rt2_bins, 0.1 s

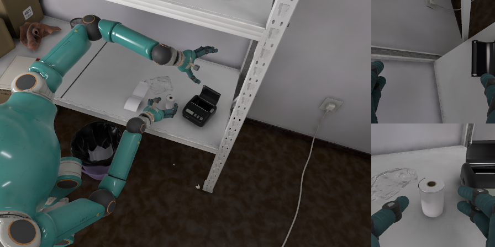R 602 361 62, 58 75 -31, 79 -61 1, 66, tips 0 -42 145, 12 41 147, -12 41 146. L 760 410 239, 82 30 -49, -37 -38 -85, 126, tips 0 75 145, 12 -74 147, -12 -74 147. Camera 486 -437 981, 16 59 -79, 99 -13 11

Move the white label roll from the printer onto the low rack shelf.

0 125 123 136 128 128 128 121 128 128 128 128 128 128 128 128 128 128 128 128 128 128 128 0 128 128 128 128 128 128 128 128 128
